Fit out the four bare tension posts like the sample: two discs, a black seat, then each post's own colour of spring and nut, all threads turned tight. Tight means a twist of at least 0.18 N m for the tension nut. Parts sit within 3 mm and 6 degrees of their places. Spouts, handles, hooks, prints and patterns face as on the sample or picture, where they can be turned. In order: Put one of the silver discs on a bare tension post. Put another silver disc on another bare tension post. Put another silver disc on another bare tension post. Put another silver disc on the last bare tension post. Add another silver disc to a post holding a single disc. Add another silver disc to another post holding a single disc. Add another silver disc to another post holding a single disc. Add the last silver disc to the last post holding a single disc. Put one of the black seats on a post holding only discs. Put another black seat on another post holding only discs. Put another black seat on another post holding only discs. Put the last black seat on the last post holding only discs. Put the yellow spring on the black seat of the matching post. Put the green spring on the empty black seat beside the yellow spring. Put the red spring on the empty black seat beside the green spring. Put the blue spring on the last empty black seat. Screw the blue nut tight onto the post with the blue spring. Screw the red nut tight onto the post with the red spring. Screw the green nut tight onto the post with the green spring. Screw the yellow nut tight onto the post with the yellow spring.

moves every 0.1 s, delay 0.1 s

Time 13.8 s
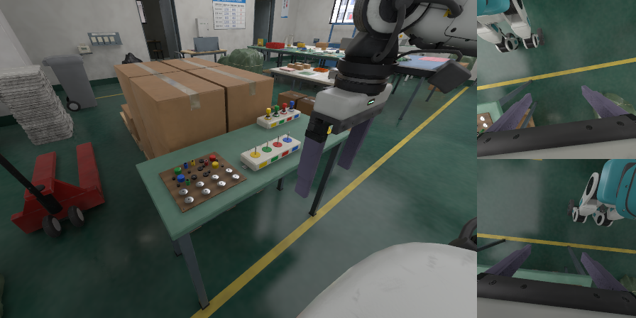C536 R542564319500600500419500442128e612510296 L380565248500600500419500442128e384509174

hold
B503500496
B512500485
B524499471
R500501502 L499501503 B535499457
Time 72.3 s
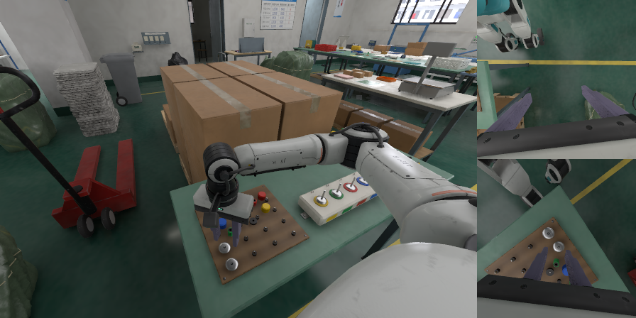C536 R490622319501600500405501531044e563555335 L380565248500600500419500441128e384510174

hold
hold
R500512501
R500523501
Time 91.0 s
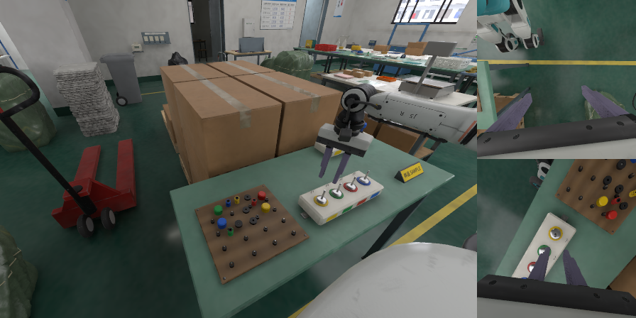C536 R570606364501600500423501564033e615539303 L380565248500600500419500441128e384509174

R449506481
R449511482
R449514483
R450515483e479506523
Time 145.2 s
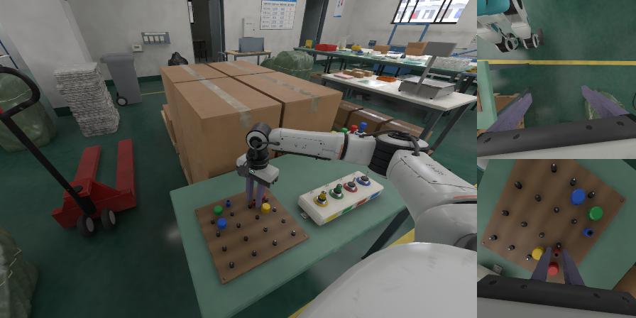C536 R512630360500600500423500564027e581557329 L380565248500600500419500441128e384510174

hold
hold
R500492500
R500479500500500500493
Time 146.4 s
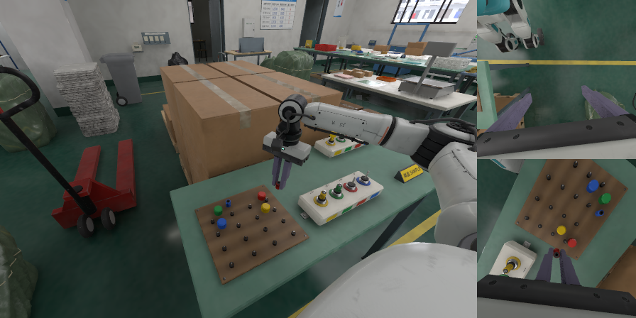C536 R535611364499600500423499564017e598547321 L380565248500600500419500442128e384510174

R551488507500500499500
R552488507
R552490507
R552494507
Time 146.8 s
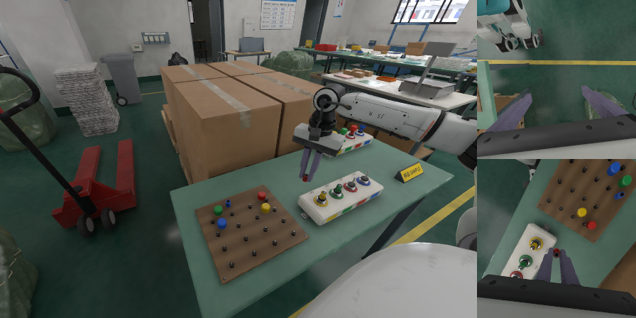C536 R558605367500600500423500564017e609542312 L380565248500600500419500441128e384510174

R552498507
R553500508
R553500508
R552500507
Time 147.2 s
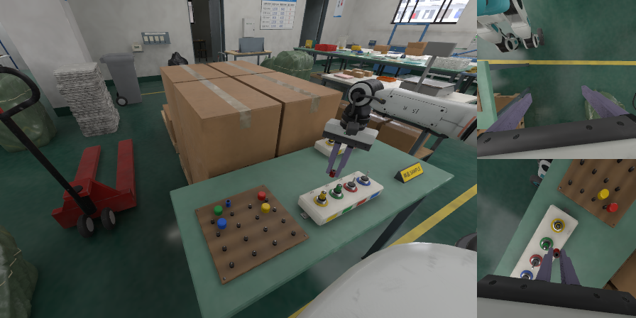C536 R581604370500600500423500564017e615538303 L380565248500600500419500441128e384510174

R545504506e506501493
R531510504e502502496
R517509503
R507505501
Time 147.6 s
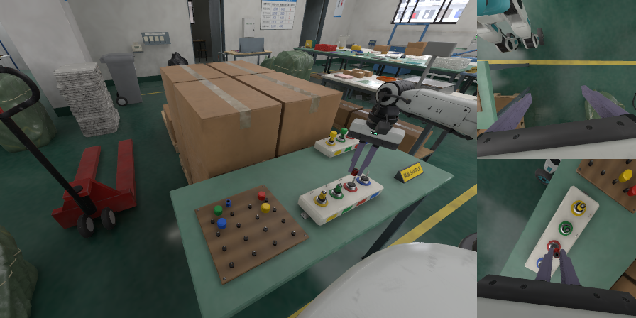C536 R600606373499600500423500564017e617537300 L380565248500600500419500441128e384510174

hold
hold
hold
hold
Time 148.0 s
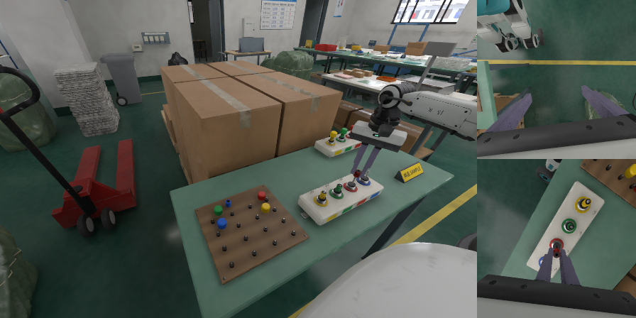C536 R602607374500600500423500564017e617537300 L380565248500600500419500441128e384509174

R499502499
R499503499
R500504500
R500505500
R500505500
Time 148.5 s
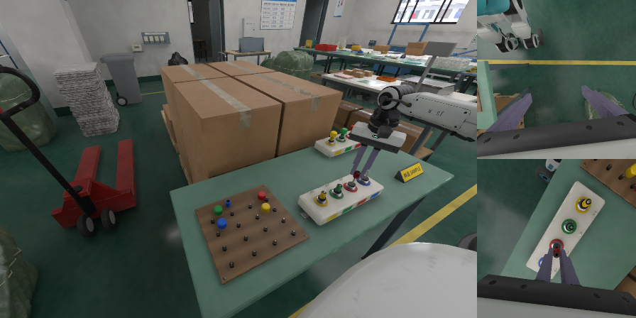C536 R602608373500600500423500564017e618537300 L380565248500600500419500441128e384509174

hold
hold
hold
R500510500
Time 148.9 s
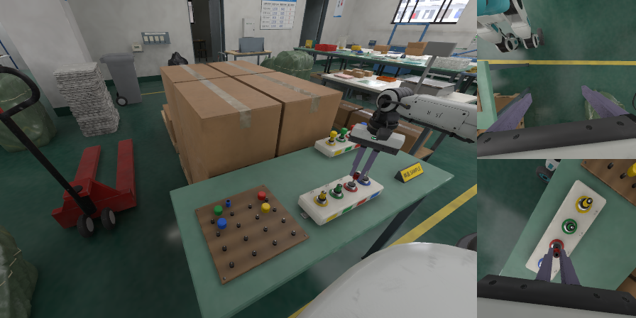C536 R602609373500600500423500564017e618537300 L380565248500600500419500441128e384509174

R500519501
R500517501
R500509500500500500510
R500504500500500500508
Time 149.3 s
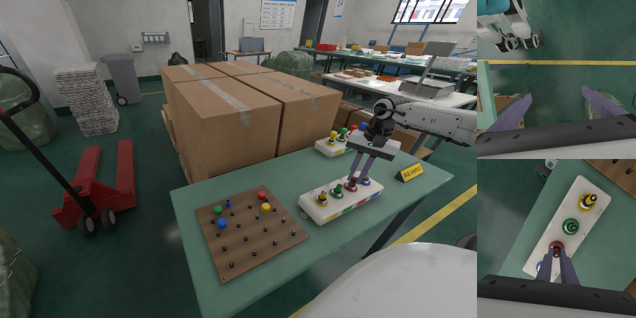C536 R602615373500600500423500564017e617537301 L380565248500600500419500442128e384509174

hold
hold
hold
hold
R500487500
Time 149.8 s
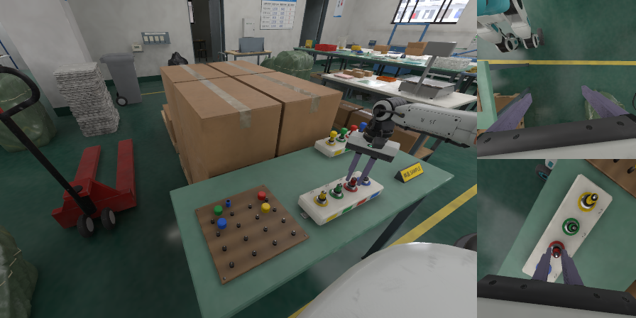C536 R602616374500600500423500564025e617538301 L380565248500600500419500441128e384509174

R498474499
R490473498
R479480497
R464491496
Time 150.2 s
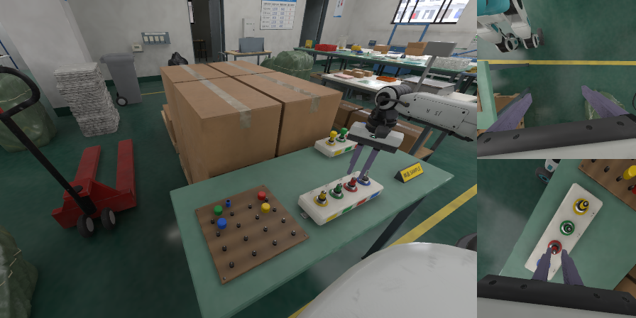C536 R599607373500600500423500564025e617537300 L380565248500600500419500441128e384509174

R453499495
R448502494
R448502493
R448503494
